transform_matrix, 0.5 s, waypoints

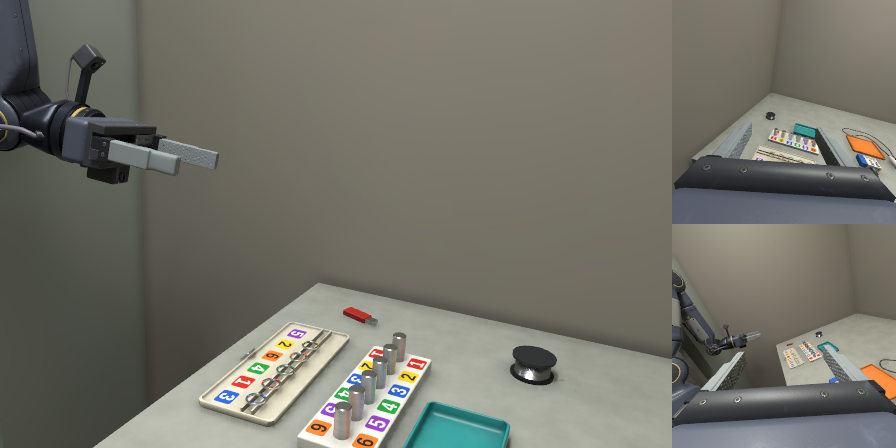R 411 -74 308, 28 96 -7, 93 -29 -24, 110. L 369 415 213, 99 6 -14, 8 -99 11, 90. Camera 717 -185 341, -27 92 -27, 95 29 6
right matrix: 0.248 0.929 0.276 0.411 0.000 -0.285 0.959 -0.074 0.969 -0.238 -0.071 0.308; gripper: 0.110
left matrix: 0.129 0.076 0.989 0.369 0.116 -0.991 0.061 0.415 0.985 0.107 -0.137 0.213; gripper: 0.090

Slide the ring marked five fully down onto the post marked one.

right matrix: 0.247 0.929 0.276 0.411 0.000 -0.285 0.959 -0.075 0.969 -0.237 -0.070 0.307
left matrix: 0.482 -0.093 0.871 0.405 -0.047 -0.996 -0.080 0.399 0.875 -0.002 -0.484 0.072; gripper: 0.042
